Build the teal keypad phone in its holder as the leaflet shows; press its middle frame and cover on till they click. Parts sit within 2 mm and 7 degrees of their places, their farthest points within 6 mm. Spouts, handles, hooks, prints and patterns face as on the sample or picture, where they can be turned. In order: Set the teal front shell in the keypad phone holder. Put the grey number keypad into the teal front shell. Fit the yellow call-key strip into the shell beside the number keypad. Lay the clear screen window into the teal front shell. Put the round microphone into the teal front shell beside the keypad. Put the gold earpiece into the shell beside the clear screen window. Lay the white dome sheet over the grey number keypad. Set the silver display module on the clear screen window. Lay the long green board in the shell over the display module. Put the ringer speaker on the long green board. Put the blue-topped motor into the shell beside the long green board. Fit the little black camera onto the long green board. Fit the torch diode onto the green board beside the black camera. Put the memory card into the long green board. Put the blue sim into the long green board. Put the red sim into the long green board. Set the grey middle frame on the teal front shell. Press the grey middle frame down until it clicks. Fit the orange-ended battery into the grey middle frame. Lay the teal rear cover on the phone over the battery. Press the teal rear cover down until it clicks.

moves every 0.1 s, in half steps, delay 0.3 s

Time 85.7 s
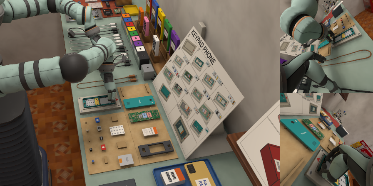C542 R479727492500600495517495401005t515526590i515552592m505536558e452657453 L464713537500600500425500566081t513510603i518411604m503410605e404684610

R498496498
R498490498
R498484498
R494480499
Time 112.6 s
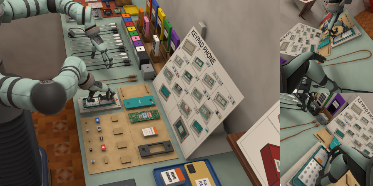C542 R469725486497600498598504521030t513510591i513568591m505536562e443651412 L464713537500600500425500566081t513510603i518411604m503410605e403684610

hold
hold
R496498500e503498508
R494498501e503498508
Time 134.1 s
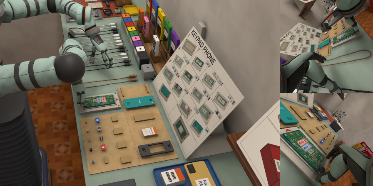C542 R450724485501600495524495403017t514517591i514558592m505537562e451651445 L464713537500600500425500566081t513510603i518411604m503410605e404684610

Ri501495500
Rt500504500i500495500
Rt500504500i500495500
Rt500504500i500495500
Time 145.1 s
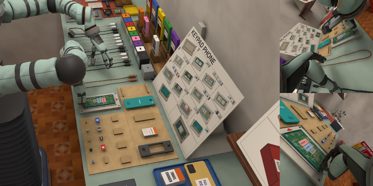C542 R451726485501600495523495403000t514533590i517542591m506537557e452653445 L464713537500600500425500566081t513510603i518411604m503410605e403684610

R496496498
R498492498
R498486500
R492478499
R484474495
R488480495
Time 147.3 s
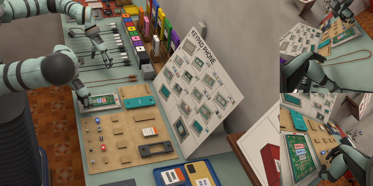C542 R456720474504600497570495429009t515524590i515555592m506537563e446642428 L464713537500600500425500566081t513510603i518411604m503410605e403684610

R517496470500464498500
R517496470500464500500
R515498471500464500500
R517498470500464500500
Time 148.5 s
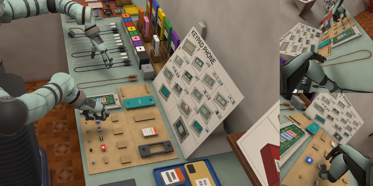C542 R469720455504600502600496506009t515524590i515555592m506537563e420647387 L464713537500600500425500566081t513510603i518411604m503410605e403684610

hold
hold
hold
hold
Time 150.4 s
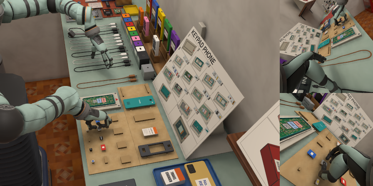C542 R471728454503600503599496516009t515524590i515555592m506537563e421650387 L464713537500600500425500566081t513510603i518411604m503410605e404684610

Rt500505500i500495500
hold
Ri501495500
Ri501495500
Rt500498500i500498499m500500499
Rt500501498i500496497m500500497
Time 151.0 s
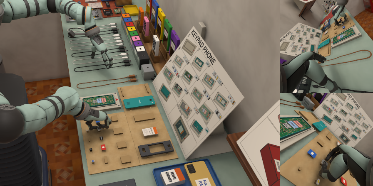C542 R471728454503600503599496516004t515528590i515551592m506537563e421650387 L464713537500600500425500566081t513510603i518411604m503410605e403684610

hold
Rt501505498i501496499m500500497
Rm500500497
hold
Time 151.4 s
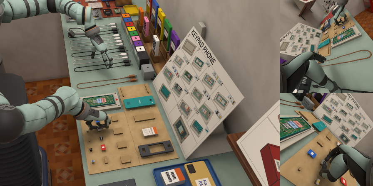C542 R471728454503600503599496516005t514526590i515550591m506537561e421650387 L464713537500600500425500566081t513510603i518411604m503410605e403684610

Rm500500497
R498496500
R498492500
R498486500m500500498
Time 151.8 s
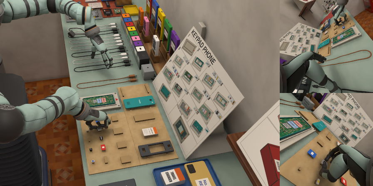C542 R470728454503600503599496516004t515527590i516550592m506537558e421650387 L464713537500600500425500566081t513510603i518411604m503410605e403684610

R496480500
R493470513
R485460531500498500500
R473466557498496500500e535480537
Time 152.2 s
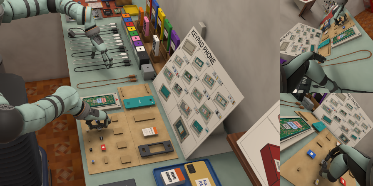C542 R471727454503600503599496516004t515527590i516550592m506537555e420650386 L465713537500600500425500566081t513510603i518411604m503410605e403684610

R463482584e564474563
R456496598e580480587
R453506603500498500500
R458512590
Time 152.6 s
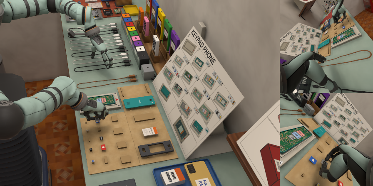C542 R466720463503600502598496518004t515527590i516550592m506537554e427645394 L464713537500600500425500566081t513510603i518411604m503410605e403684610

R468518565498498500500
R479516538
R491506515500498500500
hold
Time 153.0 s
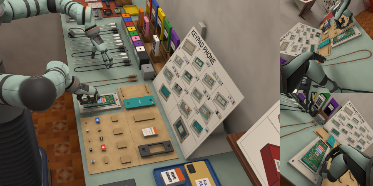C542 R457723483503600501598496519004t515527590i516550592m506537554e442644415 L465713537500600500425500566081t513510603i518411604m503410605e404684610

hold
hold
hold
hold
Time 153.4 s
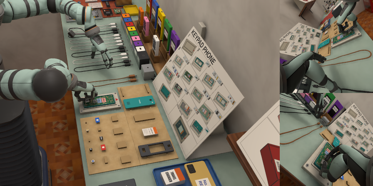C542 R456725487503600501598497520004t515527590i516550592m506537554e443645418 L464713537500600500425500566081t513510603i518411604m503410605e404684610

R500498498
hold
hold
hold
hold
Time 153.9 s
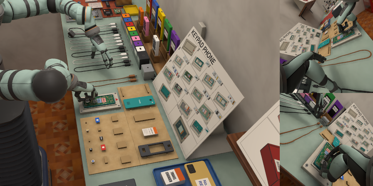C542 R456725486503600501598497520004t515527590i516550592m506537554e443645417 L464713537500600500425500566081t513510603i518411604m503410605e403684610

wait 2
R498498498500502498500
R498500498500504498500
R498502500
R500502500
hold
R498500498
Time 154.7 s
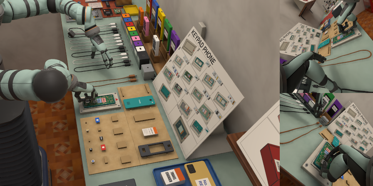C542 R456725486504600500598496518004t515527590i516550592m506537554e444645418 L464713537500600500425500566081t513510603i518411604m503410605e404684610

hold
hold
hold
hold
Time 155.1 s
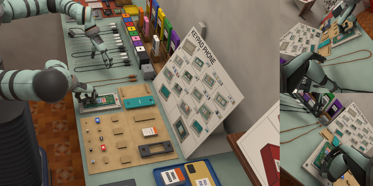C542 R456726486504600500598496518004t515527590i516550592m506537554e444646418 L464713537500600500425500566081t513510603i518411604m503410605e404684610

hold
hold
R498494500502500500500
hold
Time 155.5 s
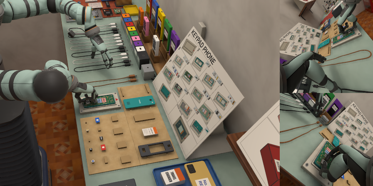C542 R456726486504600500598496518004t515527590i516550592m506537554e444646418 L464713537500600500425500566081t513510603i518411604m503410605e404684610

Rt501504499i500495497
R498500500
hold
hold
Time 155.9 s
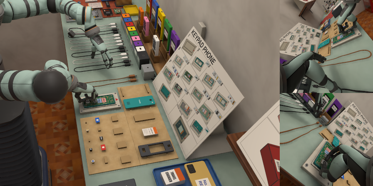C542 R456726486504600501598496518004t515527591i515550592m506537554e444646417 L464713537500600500425500566081t513510603i518411604m503410605e404684610

hold
hold
hold
hold
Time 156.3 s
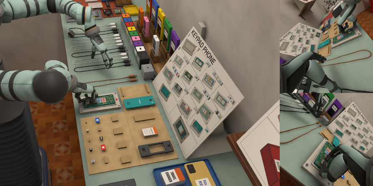C542 R456726486504600501598496518004t515526591i515549592m506537554e444646418 L464713537500600500425500566081t513510603i518411604m503410605e404684610

R496496500
R496494500498500500500
R498496500
R498498500
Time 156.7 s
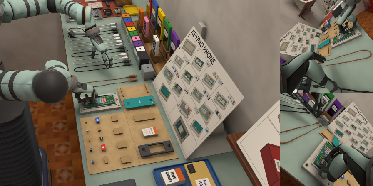C542 R456726486504600501598496518004t515526591i515549592m506537554e444646418 L464713537500600500425500566081t513510603i518411604m503410605e404684610

hold
hold
hold
R498496500
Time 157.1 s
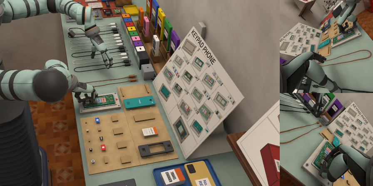C542 R456726486504600500598496518004t515526591i515549592m506537554e444645418 L464713537500600500425500566081t513510603i518411604m503410605e404684610

hold
R498500500
hold
R498498500502500502500
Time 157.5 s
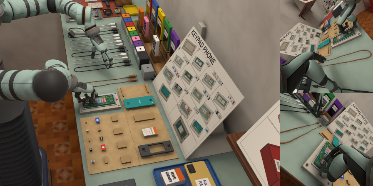C542 R456726486504600500598496518004t515526591i515549592m506537554e444645418 L464713537500600500425500566081t513510603i518411604m503410605e404684610

hold
R498498500500500500500
hold
hold
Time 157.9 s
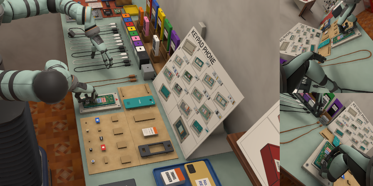C542 R456726486503600501598497518004t515526591i515549592m506537554e444646417 L464713537500600500425500566081t513510603i518411604m503410605e404684610

hold
Rt500503498i500497499
Rt500501500i500499500
Rt500499500i500501500
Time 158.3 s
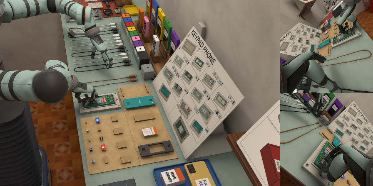C542 R456726486503600501598497518004t515526591i515549592m506537554e444646418 L464713537500600500425500566081t513510603i518411604m503410605e404684610

Rt500498500i500502500
hold
Rt500499500i500503500m500500502
Rt500501500m500500505
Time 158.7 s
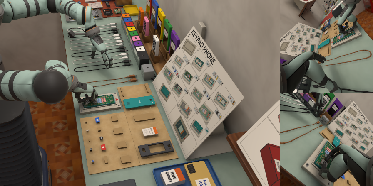C542 R456726486503600501598497518005t515526591i515550592m506537554e444646418 L464713537500600500425500566081t513510603i518411604m503410605e404684610

hold
Rm500500505
R498492498
R498486498m499500503
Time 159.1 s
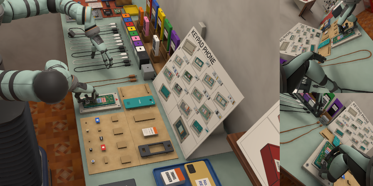C542 R456726486503600501598497518007t515525591i515553592m506537558e444646418 L464713537500600500425500566081t513510603i518411604m503410605e404684610

R498482498
R498480496m500500501
R499482490
R501486488
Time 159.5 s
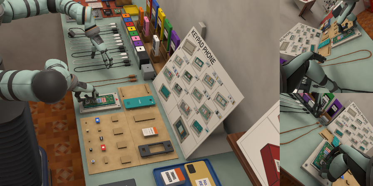C542 R456724486503600501598497518006t515526591i515553592m505537562e443645417 L464713537500600500425500566081t513510603i518411604m503410605e404684610

R499492492
hold
hold
R502492480i500499499
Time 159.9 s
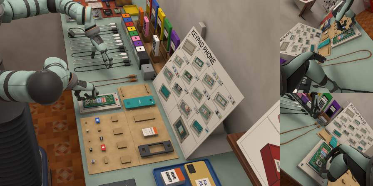C542 R456721484503600501598497518006t515526591i515553592m505537562e441643414 L464713537500600500425500566081t513510603i518411604m503410605e403684610

R506486455500498498500i500499500
R509488437e453482442
R511496425e442444461
R513496417500498500500e432452456
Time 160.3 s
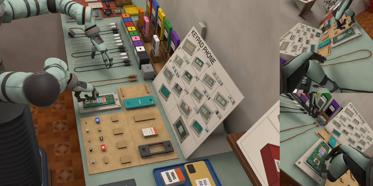C542 R457720480504600501598496519006t515526591i515553591m505537562e437643407 L465713537500600500425500566081t513510603i518411604m503410605e404684610

R514494408e420512417
R515498400498498500500e408566394
R517500396e401582402
R515498394498498498500
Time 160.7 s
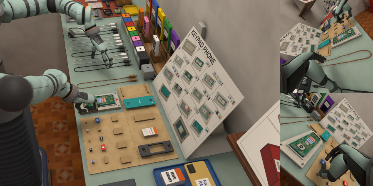C542 R461720461504600502598496520006t515526591i515552592m506537562e421638393 L464713537500600500425500566081t513510603i518411604m503410605e403684610

R515496394
R515496398500498498500e417528473
R517496398e432510484
R516504408498498498500e453502492
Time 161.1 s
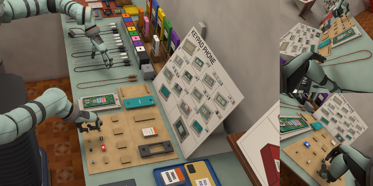C542 R465720438504600502597495522006t515526591i515552592m506537562e397655375 L464713537500600500425500566081t513510603i518411604m503410605e403684610

R510512433e478494498
R504516459498498500500
R503506484
hold
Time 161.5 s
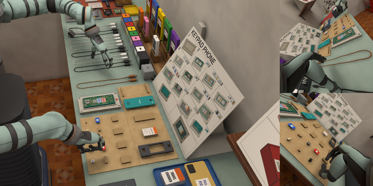C542 R468722418505600502597494524006t515526591i515552592m506537562e385656372 L464713537500600500425500566081t513510603i518411604m503410605e404684610

hold
hold
hold
hold
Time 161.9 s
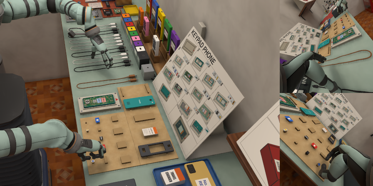C542 R469723416505600501597495524006t515526591i515552592m506537562e385656372 L464713537500600500425500566081t513510603i518411604m503410605e404684610

R496496502
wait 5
R497508506
R495518508e520490504
R497518506
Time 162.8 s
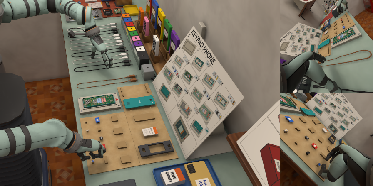C542 R469723416505600501597495524006t515526591i515552592m506537562e385656372 L464713537500600500425500566081t513510603i518411604m503410605e404684610

R496514504
R496508502
R498504500
hold
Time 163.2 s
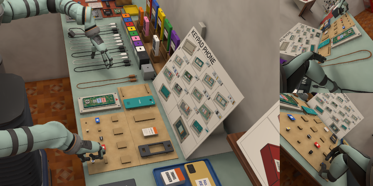C542 R468727417505600501597495524006t515526591i515552592m506537562e387655373 L465713537500600500425500566081t513510603i518411604m503410605e404684610

hold
hold
Rt499505500i500495500
hold
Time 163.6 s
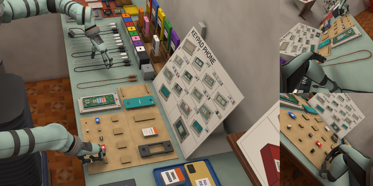C542 R468729417505600501597495524006t515526591i515552592m506537562e388655373 L465713537500600500425500566081t513510603i518411604m503410605e404684610

Ri501495500
Rt500503500i501495500
Rt500499499i500499499
Rt501500498i500498498m500500499
Rm500500498
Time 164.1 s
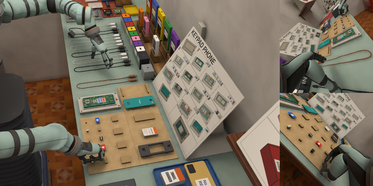C542 R468729417505600501597495524000t514530591i516548593m506537562e388655373 L464713537500600500425500566081t513510603i518411604m503410605e404684610

Rt501503499i501497499m500500497
hold
Rm500500498
hold
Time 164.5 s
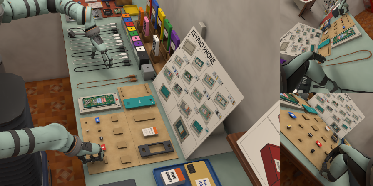C542 R468729417505600501597495524001t515529590i516547591m506537560e388655373 L465713537500600500425500566081t513510603i518411604m503410605e404684610

Rt500502499i500497499
R498492502
R498486502
R496478500
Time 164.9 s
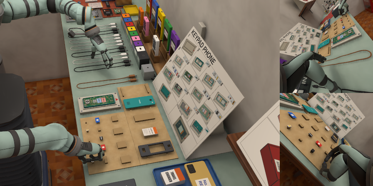C542 R468729417505600501597495524000t515529591i516547592m506537559e388655373 L464713537500600500425500566081t513510603i518411604m503410605e404684610

R497470512
R501460532
R505462558
R509480584
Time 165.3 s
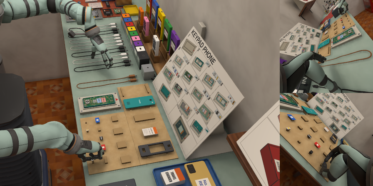C542 R468725418505600501597495524000t515529591i516547592m506537559e387654373 L464713537500600500425500566081t513510603i518411604m503410605e404684610

R511494597
R511496601
R509496602
R509496604e604482559
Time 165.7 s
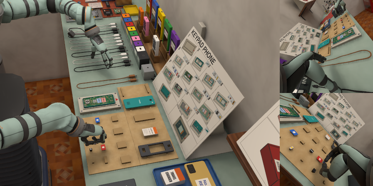C542 R470721435505600501597495524000t515529591i516546592m506537558e399652376 L465713537500600500425500566081t513510603i518411604m503410605e404684610

R509496602e600480569
R509496602
R509496602
R511496601
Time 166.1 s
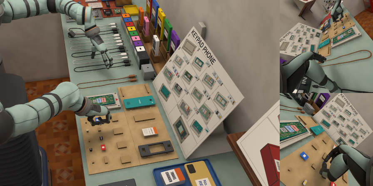C542 R473720458505600501597495524000t515529591i516546592m506537558e421648388 L465713537500600500425500566081t513510603i518411604m503410605e404684610

R511498601
R509502600
R508510588e550504590
R506518564
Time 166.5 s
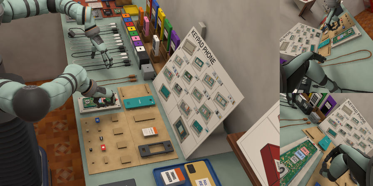C542 R476721480505600501597495524000t515529591i516546592m506537558e438647407 L465713537500600500425500566081t513510603i518411604m503410605e403684610

R501516538
hold
R498498500
R498496498
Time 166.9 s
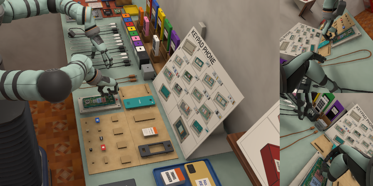C542 R477724495505600501597495524000t515529591i516546592m506537558e446648422 L465713537500600500425500566081t513510603i518411604m503410605e404684610

hold
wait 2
R500498496
hold
hold
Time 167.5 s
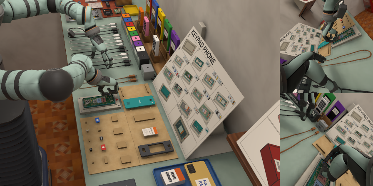C542 R477724496505600501597495524000t515529591i516546592m506537558e446648422 L464713537500600500425500566081t513510603i518411604m503410605e404684610

hold
R498496500
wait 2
R500498498500502500500
R500500498500504500500
R498502498
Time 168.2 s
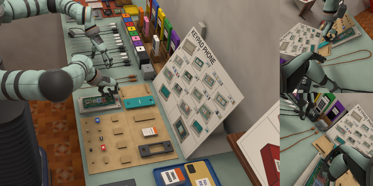C542 R478724495505600501597495524000t515529591i516546592m506537558e446648422 L464713537500600500425500566081t513510603i518411604m503410605e404684610

R498504498
hold
R498502500
R498500500
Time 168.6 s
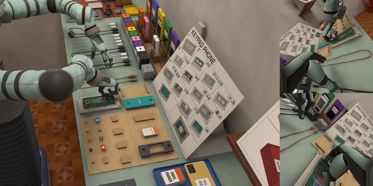C542 R478725495505600501597495523000t515529591i516546592m506537558e446649422 L464713537500600500425500566081t513510603i518411604m503410605e404684610

hold
hold
hold
hold
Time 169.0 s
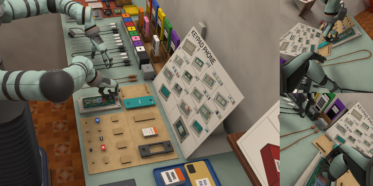C542 R478726495505600501597495523000t515529591i516546592m506537558e447649422 L464713537500600500425500566081t513510603i518411604m503410605e404684610

hold
R496496500
R496494500
R498496500
